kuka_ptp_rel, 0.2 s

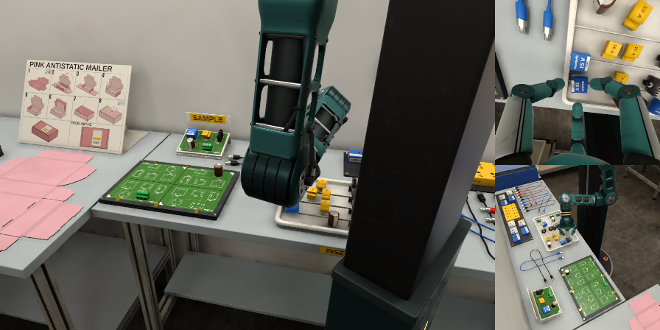R joints 75 -20 122 40 -94 103, 198 -162 67, 1 0 -100, -99 -13 -1, 47, tips 0 -32 152, 27 16 152, -27 16 152. Torso joints 836. Base. Camera -211 431 534, 60 -64 -49, -73 -68 -1

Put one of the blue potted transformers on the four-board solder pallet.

PTP_REL {A1 0.18, A2 0.27, A3 -1.44, A4 -0.16, A5 0.53, A6 -0.55}
